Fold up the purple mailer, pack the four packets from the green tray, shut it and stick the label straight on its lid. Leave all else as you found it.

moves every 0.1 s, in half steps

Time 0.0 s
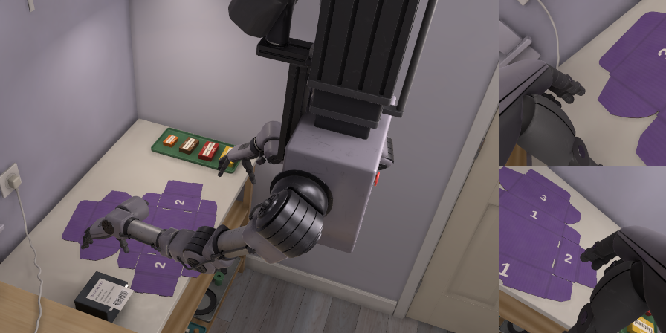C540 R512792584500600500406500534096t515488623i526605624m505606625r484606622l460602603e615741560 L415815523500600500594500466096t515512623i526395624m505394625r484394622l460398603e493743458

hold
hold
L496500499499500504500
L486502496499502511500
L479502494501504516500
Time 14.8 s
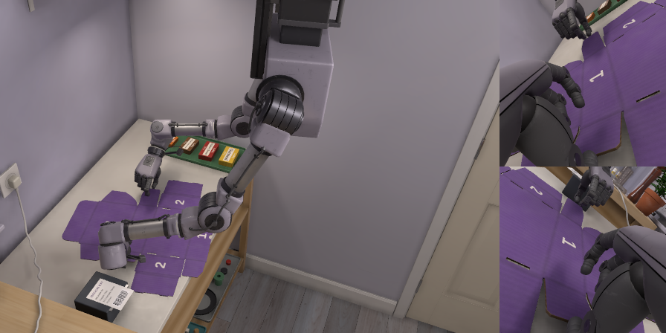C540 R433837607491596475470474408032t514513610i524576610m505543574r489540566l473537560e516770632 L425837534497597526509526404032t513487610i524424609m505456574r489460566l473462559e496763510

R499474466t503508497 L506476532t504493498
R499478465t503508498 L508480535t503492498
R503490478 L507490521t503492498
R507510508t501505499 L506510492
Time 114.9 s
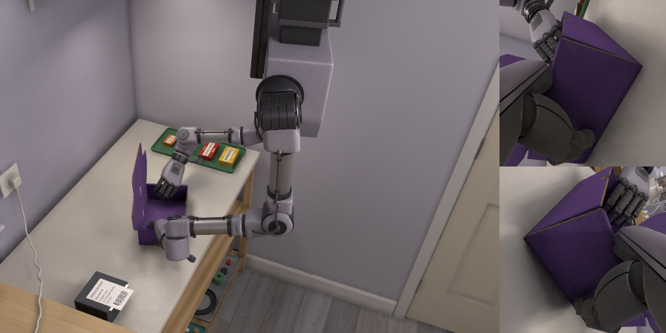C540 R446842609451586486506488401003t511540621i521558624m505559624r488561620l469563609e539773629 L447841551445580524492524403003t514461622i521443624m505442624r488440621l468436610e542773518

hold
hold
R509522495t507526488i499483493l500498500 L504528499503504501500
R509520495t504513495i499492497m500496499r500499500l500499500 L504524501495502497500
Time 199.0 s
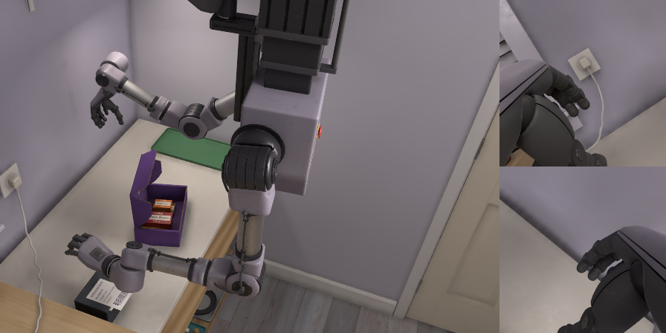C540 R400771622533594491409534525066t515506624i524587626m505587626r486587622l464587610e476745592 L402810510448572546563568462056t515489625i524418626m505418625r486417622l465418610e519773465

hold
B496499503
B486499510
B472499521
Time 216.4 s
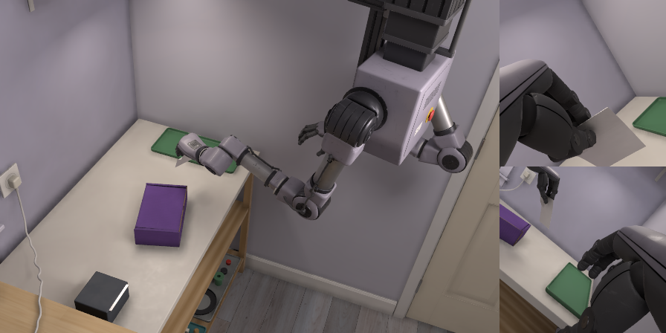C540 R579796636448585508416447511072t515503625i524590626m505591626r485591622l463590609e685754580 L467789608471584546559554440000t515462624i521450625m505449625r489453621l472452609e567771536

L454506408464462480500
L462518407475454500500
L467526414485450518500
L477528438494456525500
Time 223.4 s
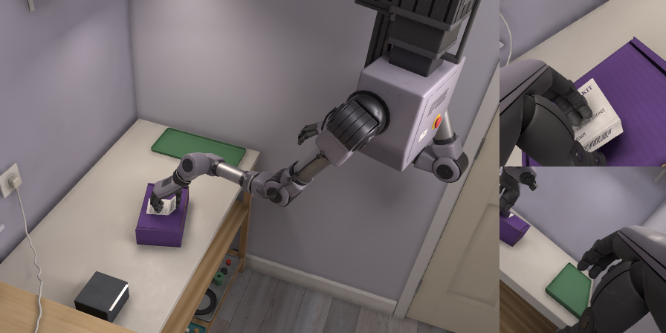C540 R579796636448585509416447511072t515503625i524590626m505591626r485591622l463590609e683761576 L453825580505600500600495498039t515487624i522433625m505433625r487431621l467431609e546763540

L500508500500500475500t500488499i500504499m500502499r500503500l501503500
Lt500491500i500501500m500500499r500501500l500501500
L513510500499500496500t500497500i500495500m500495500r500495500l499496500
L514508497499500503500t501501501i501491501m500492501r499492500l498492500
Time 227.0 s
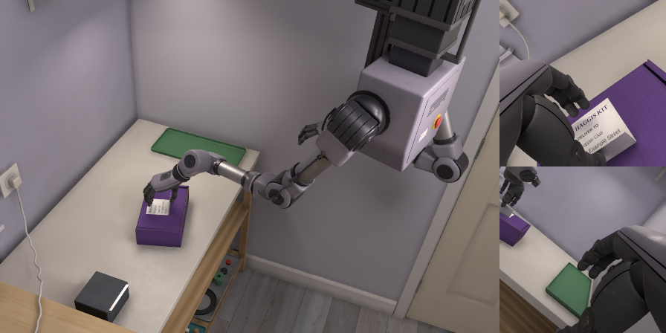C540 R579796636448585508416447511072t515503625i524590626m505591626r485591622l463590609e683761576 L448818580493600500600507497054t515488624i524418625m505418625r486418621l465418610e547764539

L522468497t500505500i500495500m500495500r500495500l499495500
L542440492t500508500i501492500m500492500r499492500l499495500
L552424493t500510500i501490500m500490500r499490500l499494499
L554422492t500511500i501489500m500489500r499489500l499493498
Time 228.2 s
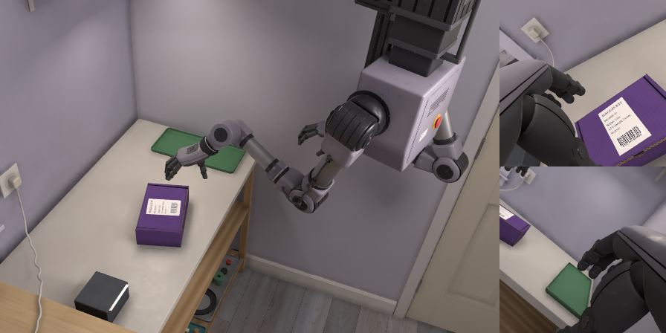C540 R579796636448585508416447511072t515503625i524590626m505591626r485591622l463590609e683761576 L470785576492600500600508497096t515512623i526395624m505394626r484394622l461400604e566768540

hold
hold
hold
hold
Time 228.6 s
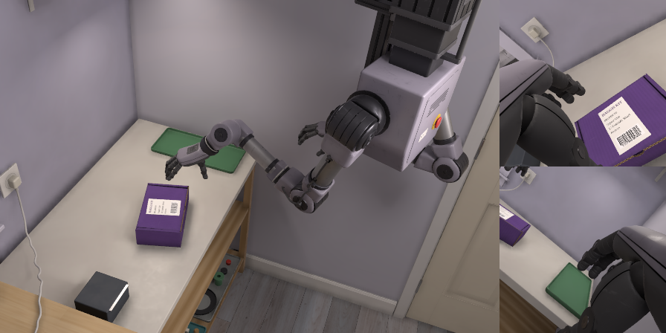C540 R579796636448585508416447511072t515503625i524590626m505591626r485591622l463590609e683761576 L471785576493600500600507497096t515512623i526395624m505394626r484394622l461400604e566768540

hold
hold
hold
hold
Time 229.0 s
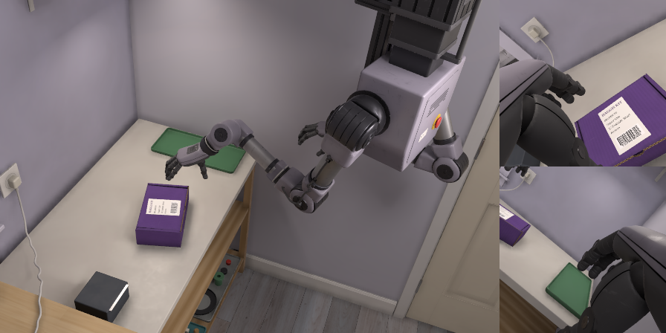C540 R579796636448585508416447511072t515503625i524590626m505591626r485591622l463590609e683761576 L471785576493600500600507497096t515512623i526395624m505394626r484394622l461400604e566768540

done
